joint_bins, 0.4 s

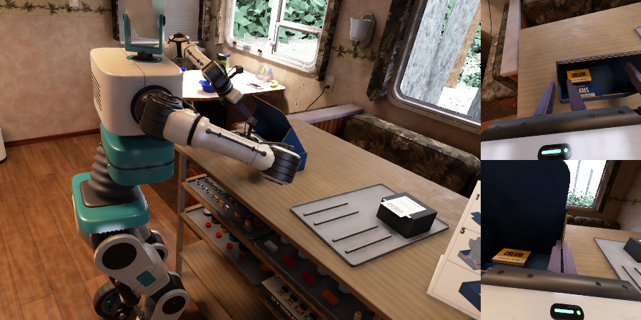R joints 73 35 -106 121 -15 -85 103, 567 -97 104, 98 6 -19, 6 -100 0, 2. L joints 101 35 -97 126 54 -89 98, 504 117 146, 68 5 -73, 8 -100 1, 30. Torso joints 331. Base. Camera -179 -1020 628, 45 77 -45, 88 -46 11

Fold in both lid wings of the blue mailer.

129 129 128 129 130 129 127 6 146 159 149 123 189 131 53 60 128 128 128 128
